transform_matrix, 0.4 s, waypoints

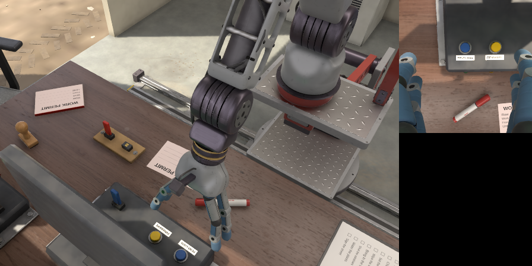R 847 6 169, 36 0 -93, 1 -100 0, 126, tips 18 -71 148, 18 71 149, -18 73 148, -18 -73 148. Camera 1105 219 802, -53 -39 -75, -59 80 0
matrix: 0.934 0.011 0.358 0.847 0.011 -1.000 0.003 0.006 0.358 0.002 -0.934 0.169; gripper: 0.126; thumb: 0.018 -0.071 0.148; index: 0.018 0.071 0.149; middle: -0.018 0.073 0.148; ring: -0.018 -0.073 0.148

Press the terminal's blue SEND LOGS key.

matrix: 0.941 0.012 0.340 0.786 0.010 -1.000 0.006 0.006 0.340 -0.002 -0.941 0.205; thumb: 0.018 -0.075 0.146; index: 0.018 0.075 0.147; middle: -0.018 0.075 0.146; ring: -0.018 -0.075 0.146
